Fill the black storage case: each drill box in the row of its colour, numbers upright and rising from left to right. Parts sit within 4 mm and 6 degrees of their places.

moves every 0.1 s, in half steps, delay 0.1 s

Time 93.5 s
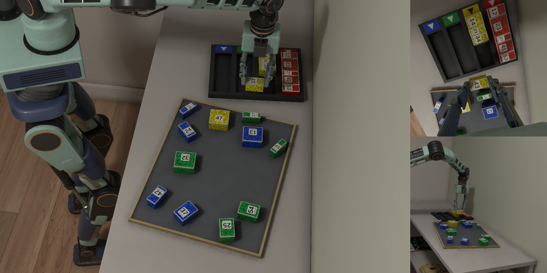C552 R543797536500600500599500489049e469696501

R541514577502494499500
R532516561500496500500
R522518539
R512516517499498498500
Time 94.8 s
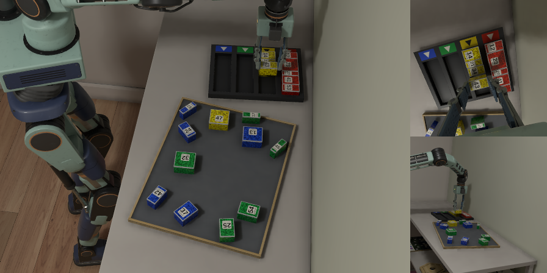C552 R554802555500600500600500495049e481705514

R500512500
R500522500
R501526502
R501526502
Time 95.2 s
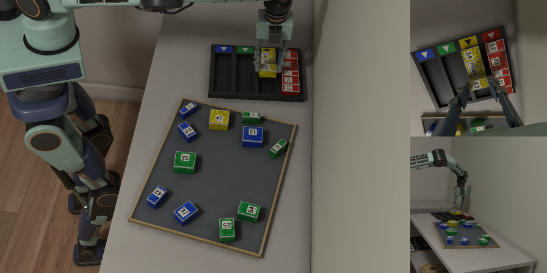C552 R554806555500600500600500495049e481706514

R501526502
R500524500
R500518500e503504503
Re501498504
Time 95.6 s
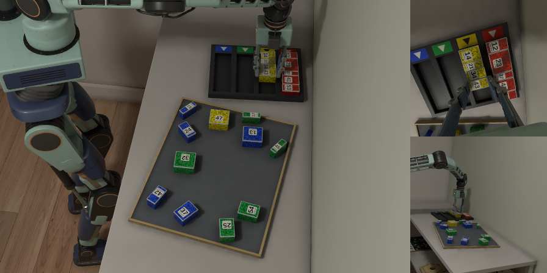C552 R554811555500600500600500495049e482709514

hold
hold
R500502500500500500510
R500502500500500500505
hold
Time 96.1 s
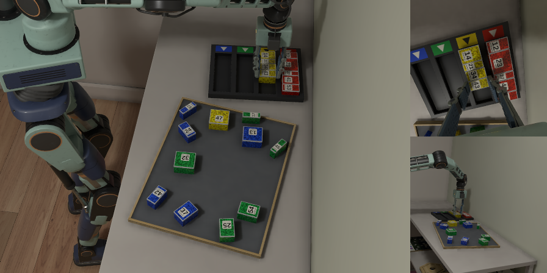C552 R554811556500600500600500495050e483709515

R500500500
R500490500
R500476500
R492460490500492500500
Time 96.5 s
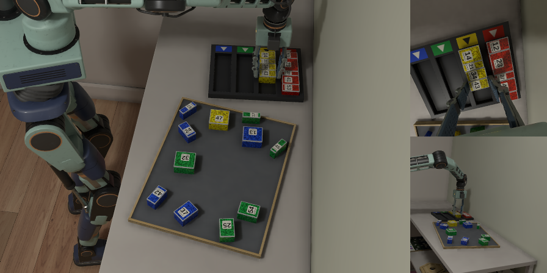C552 R554811556500600500600500495054e483709515

R478452474500474500500
R462454456501456502500
R448466440501440502500
R440480430501430502508
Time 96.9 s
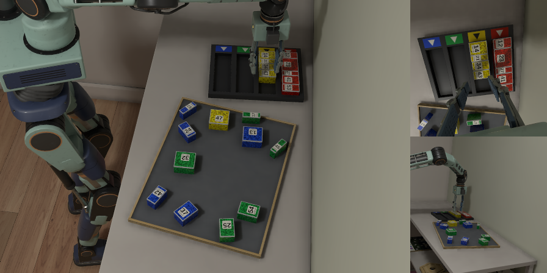C552 R549802550500600500599500513054e477702509

R437490427501426502500
R437496429500426500500
R437500429501428502500
R437502429501428502500
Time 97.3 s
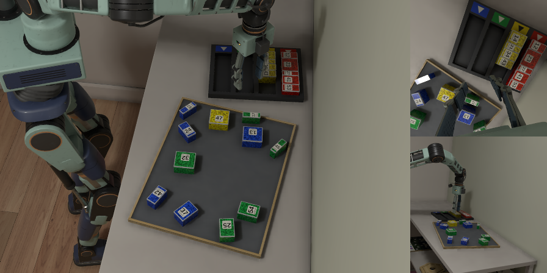C552 R536799535501600500578499562062e464698493

R439506428501428502500e437498446
R443510433501432502500
R448512440498438501500
R458518453498452501500
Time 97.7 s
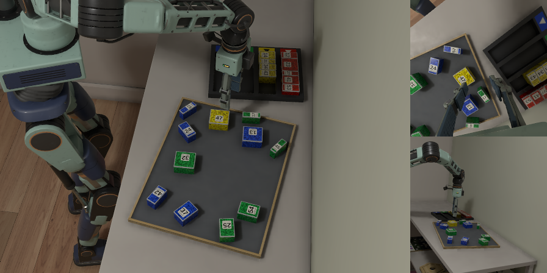C552 R523800519501600501536499593062e450698480

R476518472501470502500
R490516489501486502500
R497510497
hold
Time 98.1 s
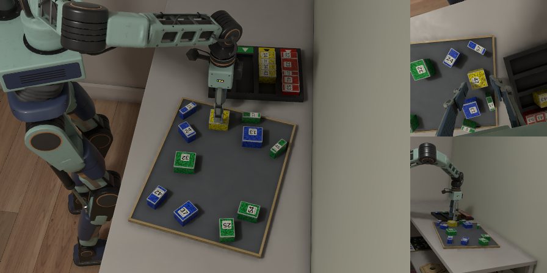C552 R517803512500600501511499599062e444700475

R500502500500500500500
hold
hold
hold
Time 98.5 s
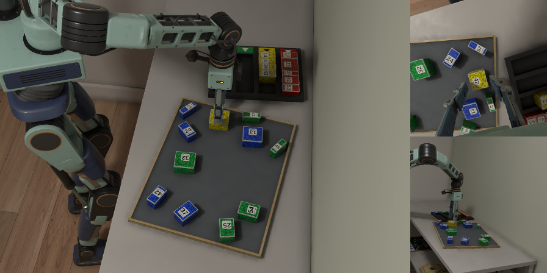C552 R517804512500600501511499599062e444701475

R502512499
R501524497
R502528499
R500524500500500500492
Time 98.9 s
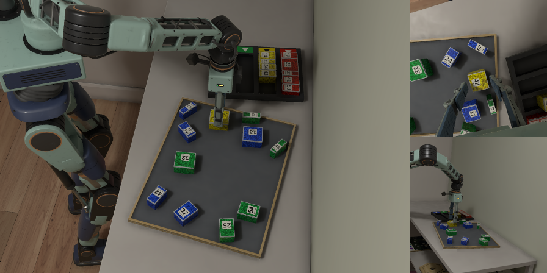C552 R517807512500600501511499599062e445702474

R500518500
R500510500
hold
hold
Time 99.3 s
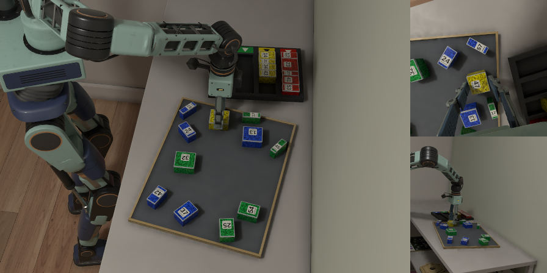C552 R517811512500600501511499599054e446704474

R500500500500500500489
hold
hold
hold
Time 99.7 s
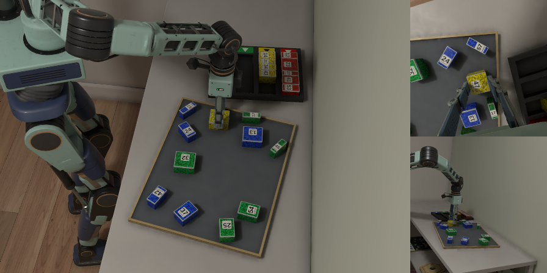C552 R517811512500600501511499599049e446704474

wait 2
R500486500
R500470500
R503454503500504500500
R510450509500510500500
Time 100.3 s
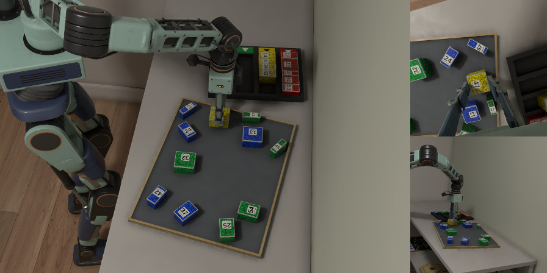C552 R517806512500600501512499599049e445702474

R525456523500530500500
R543468538500550500500
R554480547498562501500
R557486550500566500500
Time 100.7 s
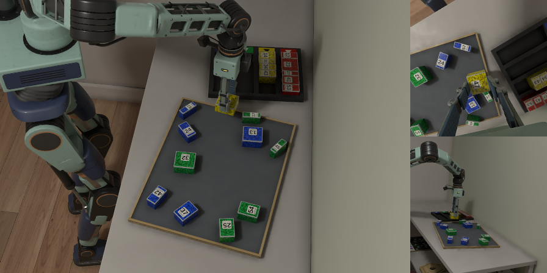C552 R524798518500600501538499593049e448698479

R556492551499568498500
R555496549499566498500
R556500551499568498500
R557502550500568500500
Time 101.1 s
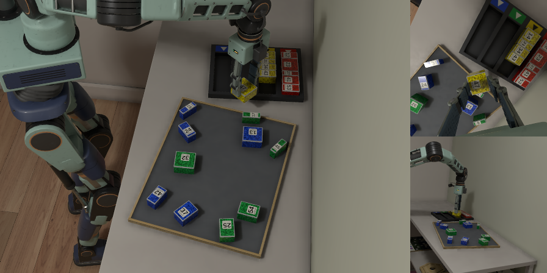C552 R536796529500600500578500563049e461697489

R555504549500568500500
R555508549499566498500
R552512546501560497500
R545516539501554497500
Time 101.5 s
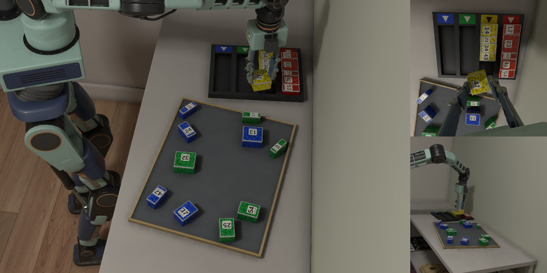C552 R548798540499600500598501518049e472700501

R530518526499536498500
R515516514499518498500
R505510502
R500506500
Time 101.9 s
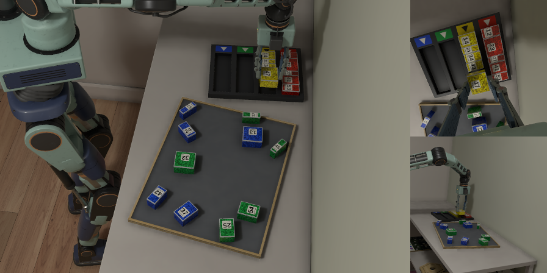C552 R553801545500600500600500495049e478704508

hold
hold
hold
R498508501
R498516501
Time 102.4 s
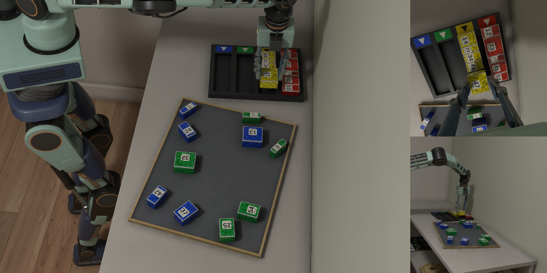C552 R553802545500600500600500495049e478704508

R500522500
R500526500
R501528502e506510504
R501526502e506508506
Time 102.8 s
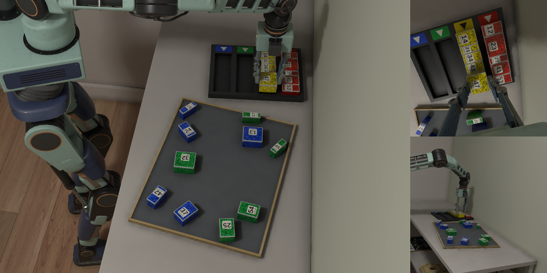C552 R553807545500600500600500495049e479706508

R500522500
R500518500
hold
hold
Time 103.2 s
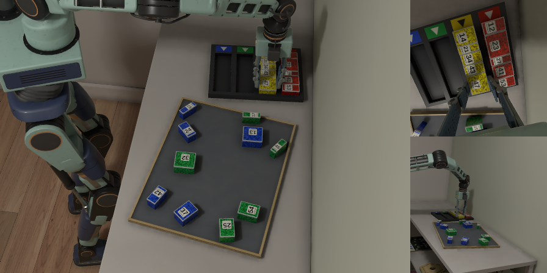C552 R553811545500600501600500495049e480708509

R500502500500500500510
R500502500500500500504
hold
hold
